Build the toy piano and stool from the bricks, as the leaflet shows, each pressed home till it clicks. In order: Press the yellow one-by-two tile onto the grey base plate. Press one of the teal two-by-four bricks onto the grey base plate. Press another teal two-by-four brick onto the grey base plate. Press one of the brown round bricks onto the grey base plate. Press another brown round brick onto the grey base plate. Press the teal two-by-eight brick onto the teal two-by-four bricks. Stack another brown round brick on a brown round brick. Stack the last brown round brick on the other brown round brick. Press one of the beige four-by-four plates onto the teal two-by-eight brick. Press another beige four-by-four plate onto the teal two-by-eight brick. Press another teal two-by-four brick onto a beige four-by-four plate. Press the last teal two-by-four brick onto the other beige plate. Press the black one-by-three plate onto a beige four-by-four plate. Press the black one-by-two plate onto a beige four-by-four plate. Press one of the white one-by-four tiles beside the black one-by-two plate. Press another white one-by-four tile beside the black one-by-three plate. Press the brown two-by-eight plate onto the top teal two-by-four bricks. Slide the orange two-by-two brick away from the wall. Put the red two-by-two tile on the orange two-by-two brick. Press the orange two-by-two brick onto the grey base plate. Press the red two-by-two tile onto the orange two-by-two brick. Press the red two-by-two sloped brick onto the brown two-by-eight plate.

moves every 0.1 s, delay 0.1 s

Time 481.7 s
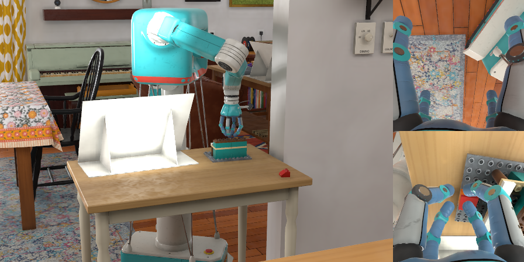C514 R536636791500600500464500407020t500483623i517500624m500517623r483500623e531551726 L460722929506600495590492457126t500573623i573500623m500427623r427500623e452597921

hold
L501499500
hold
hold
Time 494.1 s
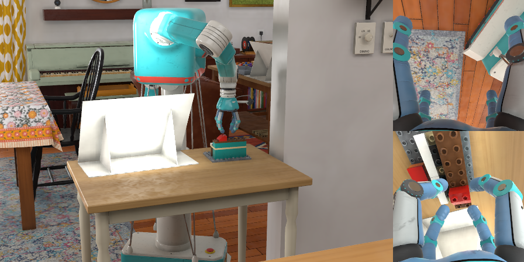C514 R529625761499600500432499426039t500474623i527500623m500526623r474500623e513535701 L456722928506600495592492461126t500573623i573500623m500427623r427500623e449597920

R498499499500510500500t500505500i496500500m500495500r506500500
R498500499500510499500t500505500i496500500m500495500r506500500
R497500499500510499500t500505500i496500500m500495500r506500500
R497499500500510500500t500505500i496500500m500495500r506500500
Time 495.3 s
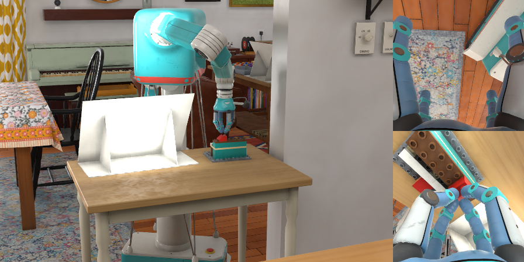C514 R526625761500600500407500464005t500492624i513500623m500510624r492500624e509538699 L456722928506600495592492461126t500573623i573500623m500427623r427500623e448597920

R498503500500508500500t500505499i495500500m500494499
R499509500i494500500
R500511500i494500499
R500512499t500506497i495500497m500493496r507500497
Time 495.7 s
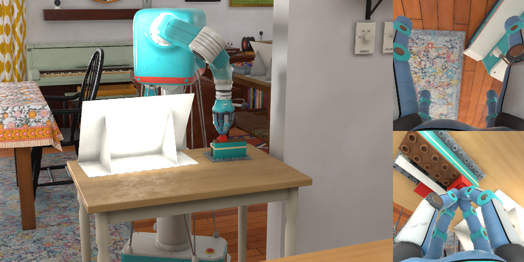C514 R525627761500600501403500475001t500493625i509500624m500507625r494500625e507540698 L456722928506600495592492461126t500573623i573500623m500427623r427500623e448597920

R500513498t500508496i494500496m500491495r509500496
R501513498t500507496r508500496
R501509496t500511494i489500494m500485492r512500494
R501504496t500521486i477500483m500472480r525500483
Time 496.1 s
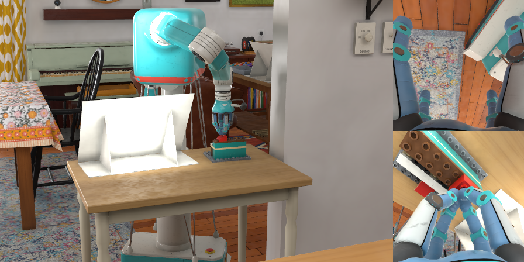C514 R525627761501600501403501474001t500493625i508500623m500508625r496500623e507541698 L456722928506600495592492461126t500573623i573500623m500427623r427500623e448597920

R501494496t500528478i467500471m500463466r535500470
R501480497t500528478r535500468
R500476500m500464467r535500468e501482499
R500486500e502489501
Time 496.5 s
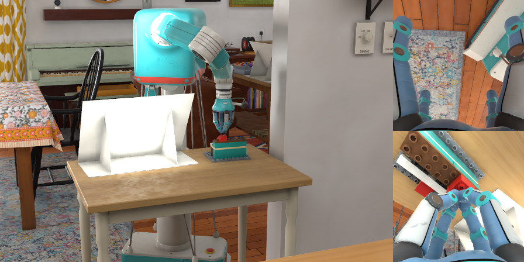C514 R526624760500600500403500475000t500495624i505500622m500506624r496500623e507538698 L456722928506600495592492461126t500573623i573500623m500427623r427500623e448597920

R500496500i470500473
hold
hold
R502495496500502500500t500523483i474500478m500469473r530500474
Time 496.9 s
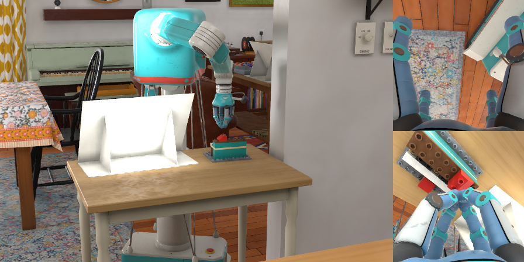C514 R526620760500600500403500475000t500495624i505500622m500506624r496500623e507535698 L456722928506600495592492461126t500573623i573500623m500427623r427500623e448597920

R504493491500505500500t500501495i495500493m500491490r508500491
R506493487500507500500t500477500i522500501m500522499r477500500
R507495486500508500500t500470501i528500502m500530500r467500501
R508496486500508500500t500476500i530500503m500529501r468500502
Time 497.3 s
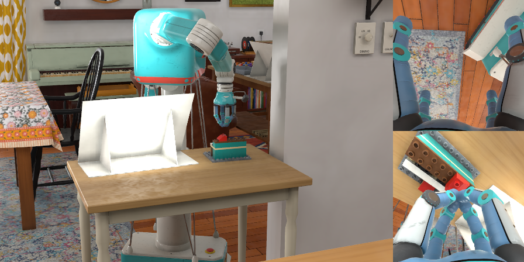C514 R527619757500600500402500481005t500490623i508500620m500508622r493500621e504532696 L456722928506600495592492461126t500573623i573500623m500427623r427500623e448597920

R507497486500508500500t500484499r480500501
R507497485500508500500t500493499
R506497484499508500500t500496500i504500500
R506497485500508500500t500499500i501500500
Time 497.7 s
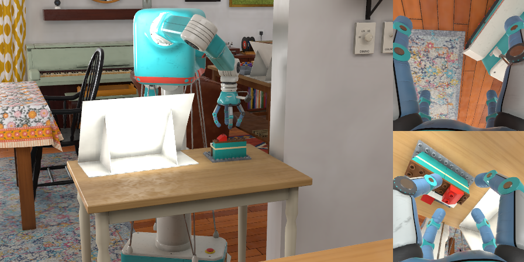C514 R530617751500600500400500493059t500464623i536500623m500536623r463500624e500529694 L456722928506600495592492461126t500573623i573500623m500427623r427500623e448597920

R507498485500508500500t500501500r500500499
R507498486500508500500
R507498485500508500500r501500500
R507499485500508500500m500499500
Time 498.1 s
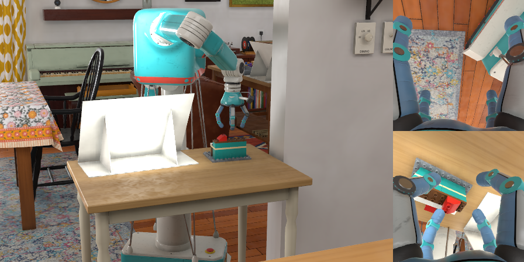C514 R533617744500600500400500505061t500463623i537500623m500537623r463500623e496527693 L456722928506600495592492461126t500573623i573500623m500427623r427500623e448597920

R507499485500508500500
R507499486500508500500
R507499485499508500500
R507500485499508500500
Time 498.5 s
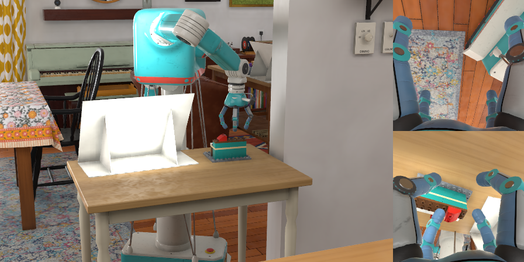C514 R536617738500600500401500517060t500463623i537500623m500537623r463500623e494526692 L456722928506600495592492461126t500573623i573500623m500427623r427500623e448597920

R507501485500508500500
R507502486500507500500
R506504488500506500500
R503503493500504500500
